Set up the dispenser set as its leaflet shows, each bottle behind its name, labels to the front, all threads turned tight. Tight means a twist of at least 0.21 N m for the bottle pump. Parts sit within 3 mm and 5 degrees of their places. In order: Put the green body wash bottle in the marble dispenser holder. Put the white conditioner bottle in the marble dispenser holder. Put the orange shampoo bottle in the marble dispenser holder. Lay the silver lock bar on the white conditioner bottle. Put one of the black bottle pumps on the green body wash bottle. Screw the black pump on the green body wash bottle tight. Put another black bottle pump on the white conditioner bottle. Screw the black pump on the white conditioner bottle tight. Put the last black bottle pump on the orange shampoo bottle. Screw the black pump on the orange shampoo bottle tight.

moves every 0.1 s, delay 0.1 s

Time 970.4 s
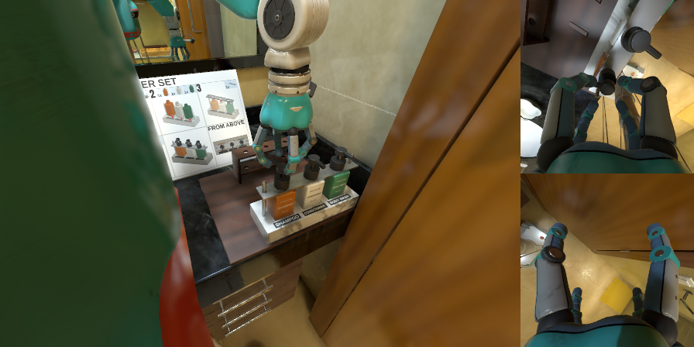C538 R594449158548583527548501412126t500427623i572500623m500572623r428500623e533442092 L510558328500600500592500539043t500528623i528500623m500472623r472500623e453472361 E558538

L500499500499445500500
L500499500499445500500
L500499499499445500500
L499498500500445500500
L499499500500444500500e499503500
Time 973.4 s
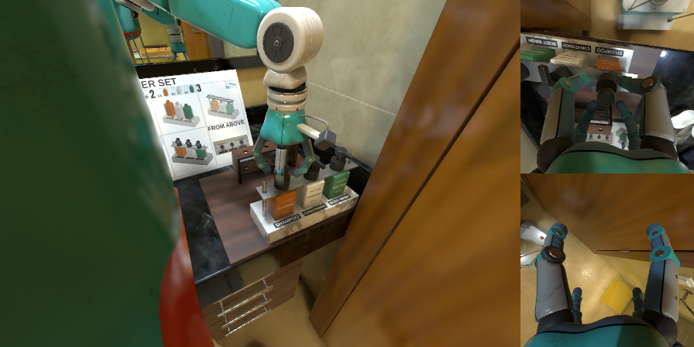C538 R594449158548583527548501412126t500427623i572500623m500572623r428500623e533442092 L510566328500600501480501402042t500528623i528500623m500472623r472500623e449488359 E558538

L500507500t500496500i495500500m500505500
L500503500t500496500i495500500m500505500r504500500
Lt500496500i495500500m500505500r504500500
Lt500496500i500500499m500505500r504500500
Li501500499m500501499r504500500
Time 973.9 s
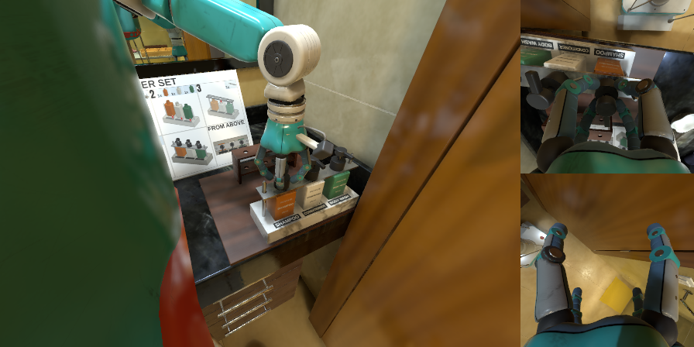C538 R594449158548583527548501412126t500427623i572500623m500572623r428500623e533442092 L510568328500600500480500402030t500522623i523500624m500478624r478500623e449490359 E558538

Lt500501500r504500501
Lm500500499r502500500
L500499500500502500500t500494498i492500498m500510497r507500497
L500499500501509500500t500488495i485500494m500517493r513500493
L500499500501519500500t500490496i486500495m500515494r512500494
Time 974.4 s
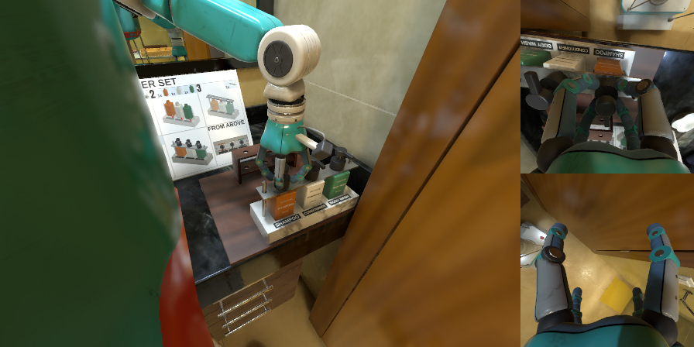C538 R594449158548583527548501412126t500427623i572500623m500572623r428500623e533442092 L510569328500600500475500403028t500521623i523500623m500479623r481500623e449490359 E558538

L500498500500534500500t500489495i485500494m500516493r513500493
L500498500500547500500
L500499500501553500500m500517492r514500493
L500499499501555500500t500489495i485500493e507490502
L500499499501555501500m500518492
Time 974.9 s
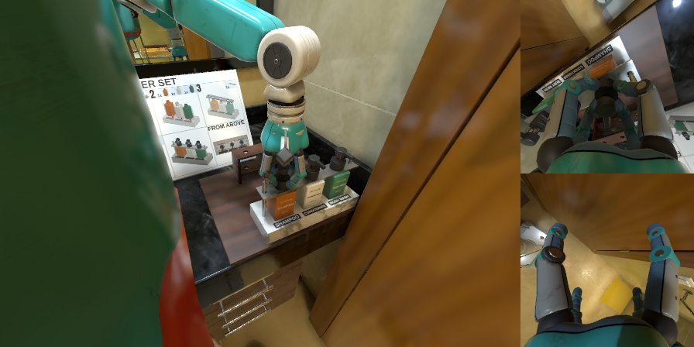C538 R594449158548583527548501412126t500427623i572500623m500572623r428500623e533442092 L510569328500600500412500453027t500520623i522500622m500480623r481500622e451486359 E558538

L500499500501555501500i484500493r515500493
L500499500501555500500t500488495m500518491
L500499499501555500500m500519491
L500498499501555501500i483500492r516500492
L500499499501555501500t500487494
